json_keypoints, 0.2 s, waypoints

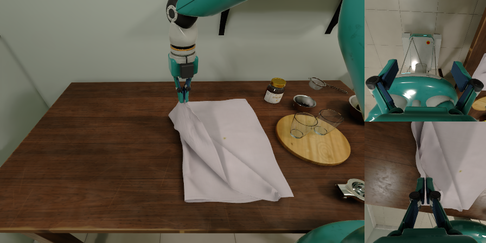R 360 -588 176, 0 0 -100, -97 -26 0, 2. L 437 -36 231, 0 0 -100, 0 -100 0, 96. Camera 357 -134 506, 1 -72 -69, -100 0 -1
{"right": {"points": [360.0, -588.1, 295.5, 370.9, -585.5, 175.6, 350.0, -591.0, 175.5]}, "left": {"points": [437.7, -35.9, 351.5, 437.5, -93.9, 231.5, 437.5, 22.1, 231.5]}}

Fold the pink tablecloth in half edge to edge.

{"right": {"points": [327.9, -613.8, 319.8, 338.2, -611.3, 199.8, 317.5, -616.2, 199.8]}, "left": {"points": [437.4, -35.9, 351.3, 437.3, -93.9, 231.3, 437.4, 22.1, 231.3]}}
